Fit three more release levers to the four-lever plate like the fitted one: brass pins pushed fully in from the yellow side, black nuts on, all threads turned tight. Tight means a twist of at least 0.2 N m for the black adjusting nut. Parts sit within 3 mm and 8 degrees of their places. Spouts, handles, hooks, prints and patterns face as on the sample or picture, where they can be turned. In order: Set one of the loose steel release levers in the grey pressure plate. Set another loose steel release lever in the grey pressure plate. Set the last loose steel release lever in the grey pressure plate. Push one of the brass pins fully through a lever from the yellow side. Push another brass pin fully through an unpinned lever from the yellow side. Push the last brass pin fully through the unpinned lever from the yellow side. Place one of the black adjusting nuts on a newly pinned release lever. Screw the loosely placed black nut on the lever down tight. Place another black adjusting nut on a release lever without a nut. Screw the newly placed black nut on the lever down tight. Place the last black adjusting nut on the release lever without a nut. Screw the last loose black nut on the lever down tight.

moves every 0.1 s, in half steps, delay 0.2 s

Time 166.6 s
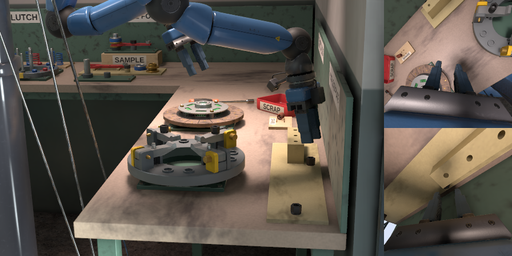C516 R574607599517598488559500581032e491523591 L509575656539591485419527448030e413542691

R498526501e498528501 L500524500e500526500
R498534501e498538501 L500534500e500536500
R500530500e500534500 L500532500e500534500
R500520500e500522500 L500520500e500522500
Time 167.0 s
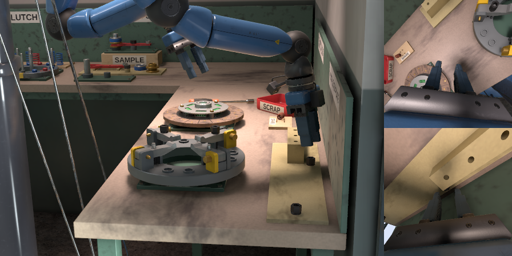C516 R574610599517598488559500581032e490526591 L509578656539591485419526448030e413545691

hold
hold
hold
hold
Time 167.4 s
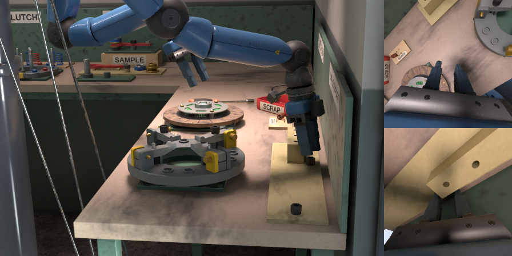C516 R574615599517598488559500581032e490531591 L509583656539591485419526448030e413550691

hold
R501504497
R501510493
R501516493
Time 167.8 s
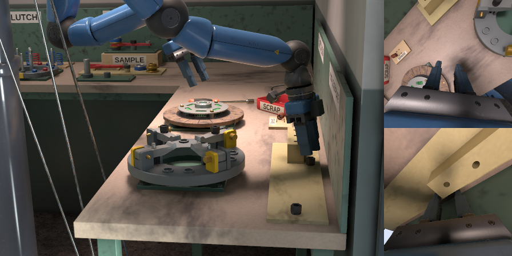C516 R574615599517598488559500581032e490531591 L509583656539591485419527448030e413550691

R500520496
R500518496499502498500
R499514498
R500506500500500500500
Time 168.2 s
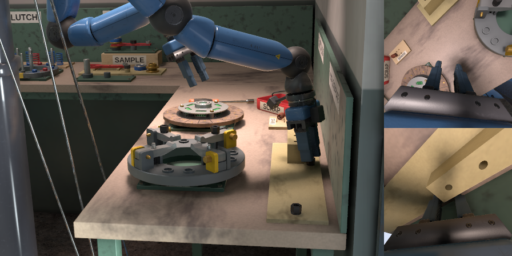C516 R574618598517598488559500581032e492529591 L509583656539591485419527448030e413550691

hold
hold
R500500500500500500468
hold
R500500500
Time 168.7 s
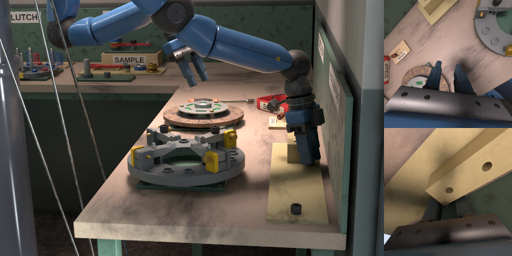C516 R574620598517598487559500580032e493528591 L509583656539591485419526448030e413550691

hold
hold
hold
R501488497
R502472495500498500500
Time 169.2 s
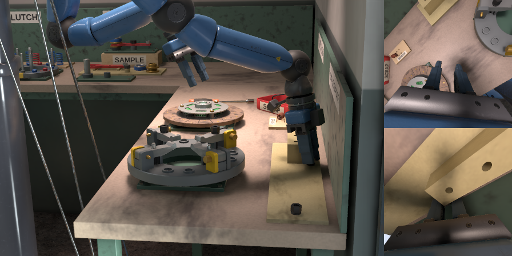C516 R574620598517598487559500580020e494528591 L509583656539591485419527448030e413550691

R501452493500490500500
R497436490500480500500
R485422485500468500500
R471414479500458500500
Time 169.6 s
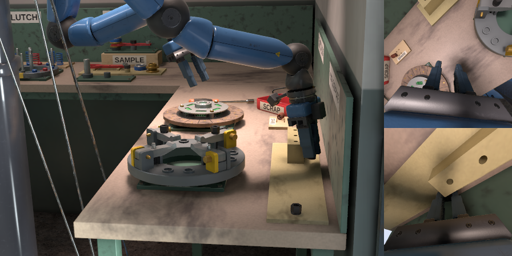C516 R574616597517598488558500581020e490531590 L509583656539591485419526448030e413550691

R456418473500454500500
R445426468498452501500
R433434468499450503500
R424442468501452502500
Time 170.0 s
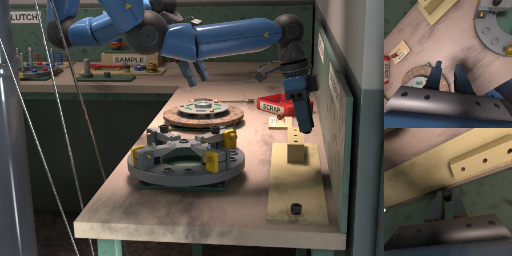C516 R569597592521598494531499595020e477540585 L509583656539591485419526448030e413550691

R417454467500452500500
R411464468498450501500
R407474470498452501500
R404482469501452502500
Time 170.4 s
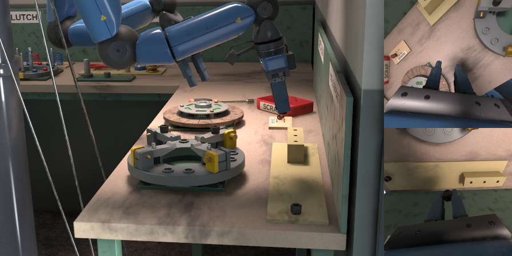C516 R552584585522598502494500600020e462546581 L509583656539591485419526448030e413550691

R403494470501452502500
R404508472498452501500
R408530477498452501500
R418546483500452500500
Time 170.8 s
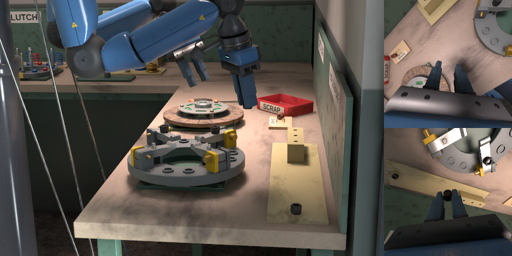C516 R531579578519598509458500591020e445550578 L509583656539591485419526448030e413550691

R442558488500458500500
R467560493498466501500
R485548497498478501500
R496530497500490500500
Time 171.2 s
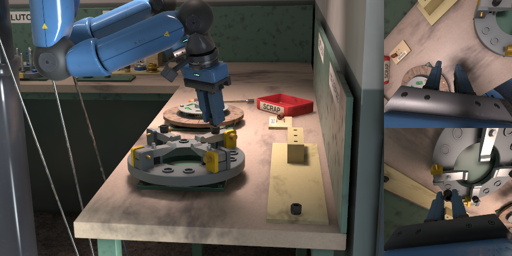C516 R514589574515598515429500571020e429551580 L509583656539591485419527448030e413550691

R500514500
hold
R498500501
hold
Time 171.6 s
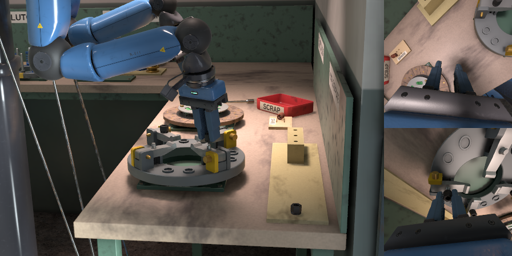C516 R512596573513598516422500563020e427550581 L509583656539591485419526448030e413550691

R500500500
R500504500500498500500
R501506502
R501508502
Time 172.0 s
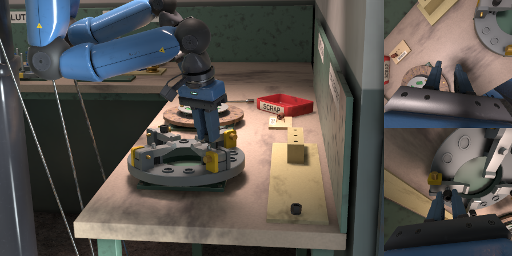C516 R512596573513598516422500563020e427550581 L509583656539591485419527448030e413550691

R500508500
R500508500
R500508500
R500506500
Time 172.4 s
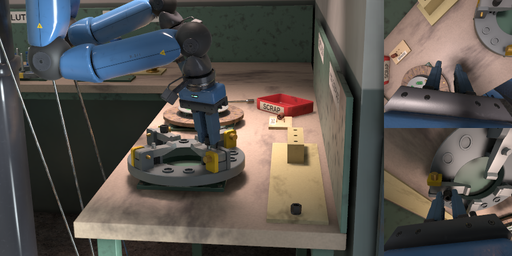C516 R512598574513598516422500562020e427550581 L509583656539591485419527448030e413550691

hold
hold
R500502500500500500510
R500502500500500500508
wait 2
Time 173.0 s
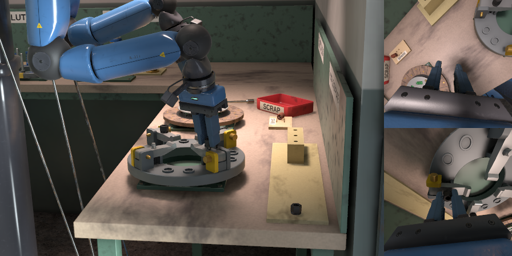C516 R512599574513598516422500562020e427550581 L509583656539591485419527448030e413550691

hold
hold
R500498500498484501500
R499498498495454503500
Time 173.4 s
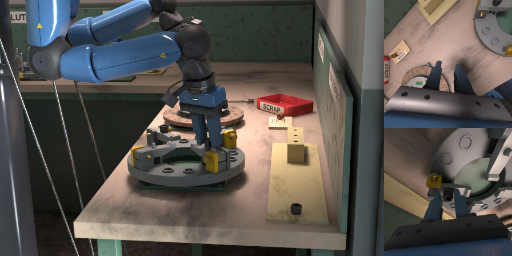C516 R512600574513598516422500562028e427550581 L509583656539591485419526448030e413550691

R499500498491428505500
R500500500488414504500
R500500500488408502500
R500500500488406499500
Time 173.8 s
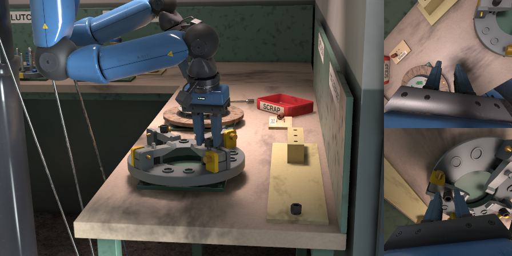C516 R512599573506599516406500535028e431551580 L509583656539591485419527448030e413550691

R499498498489404497500
R497498499488404495500
R497498499490410494500
R499500498493420495500
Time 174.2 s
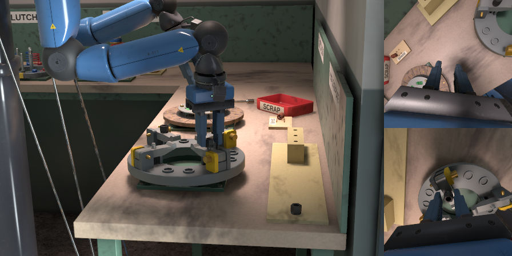C516 R512599573498600508407501464028e435551579 L509583656539591485419526448030e413550691

R502500499495444496472
R502500499496474497500
hold
hold
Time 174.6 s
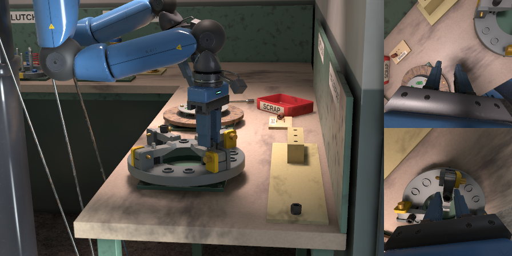C516 R512599573500600500444500417028e433551579 L509583656539591485419527448030e413550691

hold
hold
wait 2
R500500500500520500500
R499500498500544500500
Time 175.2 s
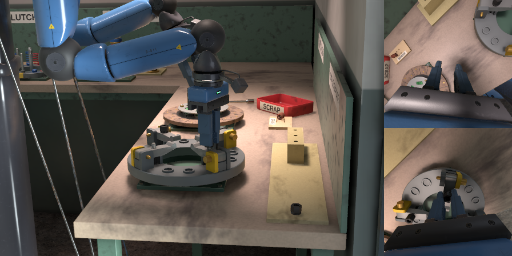C516 R512599573500600500444500417018e433551579 L509583656539591485419526448030e413550691

R499500498500574500500
R499500498500602500500
R500500500500614500500
R500500500500616500500
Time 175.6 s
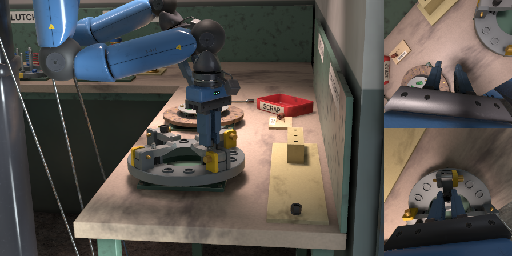C516 R512599573500600500427500432018e433551579 L509583656539591485419527448030e413550691

R502500499500616500500
R502500499499616498500
R502500499499616498500
R502500499500616500500
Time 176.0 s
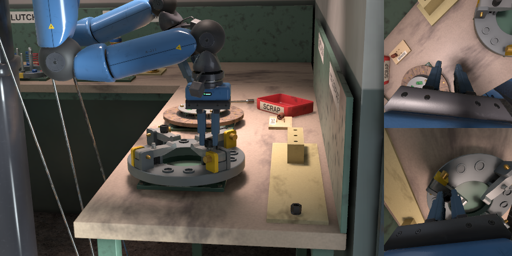C516 R512599573499600500403499523018e433551579 L509583656539591485419527448030e413550691

R504500498500616500500
R504500498499616498500
R504500498499616498500
R504500498500616500500
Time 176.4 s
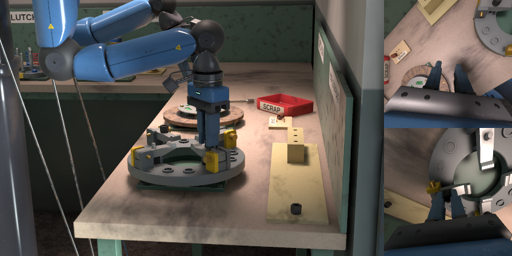C516 R512600573500600500456500590018e433551579 L509583656539591485419527448030e413550691

R504500498500618500500
R504500498499616498500
R504500495499616498500
R504500495500616500500
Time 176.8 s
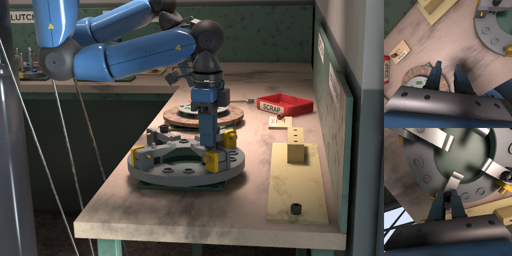C516 R512600573500600500542500591018e433551579 L509583656539591485419527448030e413550691

R503500496498618501500
R503500496498618501500
R502500495500616500500
R502500495500616500500
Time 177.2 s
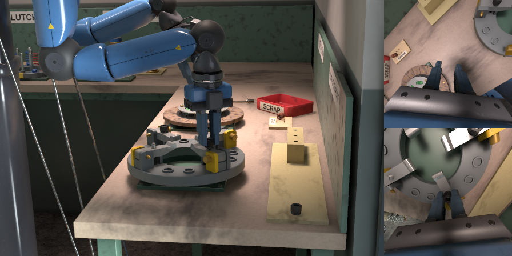C516 R512600574500600500597500524018e433551579 L509583656539591485419527448030e413550691

R502500495498616501500
R500500496498616501500
R500500496498616501500
R500500496498610501510
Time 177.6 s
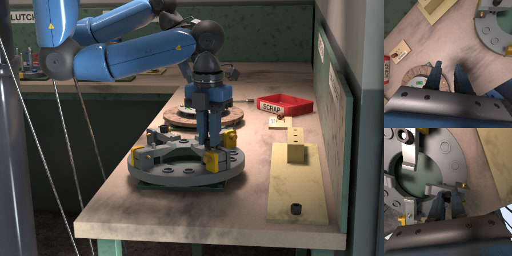C516 R512600574500600500580500440018e433551579 L509583656539591485419526448030e413550691

R500500496500570500500
R500500496500522500500
R500500496498460501500
R499500498498410501500
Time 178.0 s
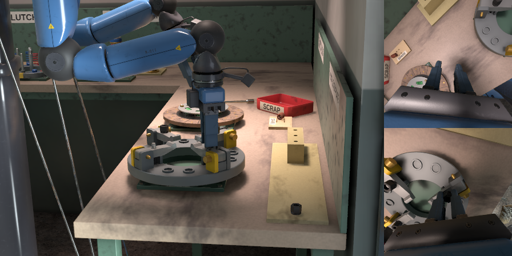C516 R512600573501600501518500402018e433551579 L509583656539591485419526448030e413550691

R500498500500390500500
R498498501500386500500
R498500501500388500500
R500500500500388500500
